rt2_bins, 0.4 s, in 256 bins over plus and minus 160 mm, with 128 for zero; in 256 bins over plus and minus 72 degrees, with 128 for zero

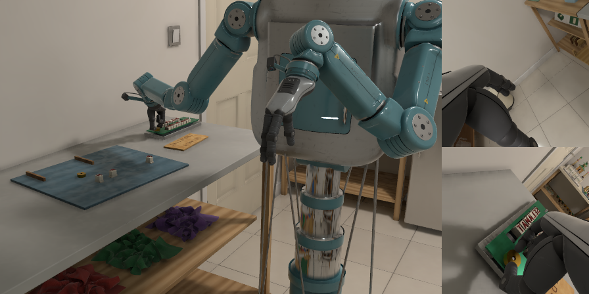R -162 -711 878, 0 0 -100, -99 -16 0, 10, tips 17 29 107, 18 64 107, 6 44 63. L 469 56 1106, 0 0 -100, -100 0 0, 96, tips 15 12 123, 21 -106 124, 4 -106 125. Base. Camera 1332 414 1406, -83 -47 -31, -49 87 0

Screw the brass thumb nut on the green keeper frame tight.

0 127 128 127 128 128 166 222 128 123 130 128 132 129 128 127 129 128 128 128 128 128 128 0 128 128 128 128 128 128 128 128 128 128 128 128
